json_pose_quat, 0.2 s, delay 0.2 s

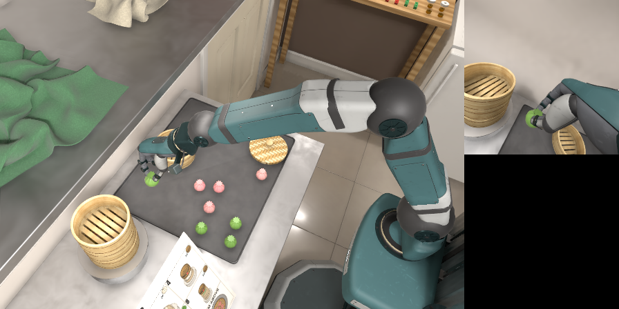R 671 194 246, 4 25 -97, 100 -5 3, 4, tips 16 34 124, 16 59 125, 6 45 63. Base. Camera 300 545 1016, 24 -54 -81, -87 -49 7
{"arm": {"position": [0.671, 0.194, 0.246], "rotation": [0.078, -0.716, -0.687, -0.100], "gripper": 0.004, "thumb": [0.016, 0.034, 0.124], "index": [0.016, 0.059, 0.125], "middle": [0.006, 0.045, 0.063]}, "base": [0.000, 0.000, 0.000]}

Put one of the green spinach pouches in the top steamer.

{"arm": {"position": [0.702, 0.290, 0.289], "rotation": [0.083, -0.674, -0.727, -0.099], "gripper": 0.000, "thumb": [0.017, 0.044, 0.121], "index": [0.018, 0.049, 0.122], "middle": [0.006, 0.045, 0.062]}}
